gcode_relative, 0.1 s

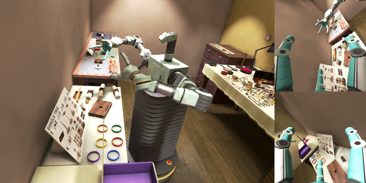R 447 -332 459, 80 59 -5, 22 -37 -90, 142, tips 0 -82 147, 71 41 147, -71 41 147. L 445 119 497, 1 -100 -7, -92 2 -40, 142, tips 0 82 147, 71 -41 147, -71 -41 147. Base. Camera 852 984 890, -45 -74 -49, -88 46 11

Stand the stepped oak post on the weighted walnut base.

T1 G91 G1 X12.2 Y-17.3 Z-9.8 A2.6 B1.9 C-3.8 S142.1
T2 G91 G1 X0.1 Y-0.3 Z0.0
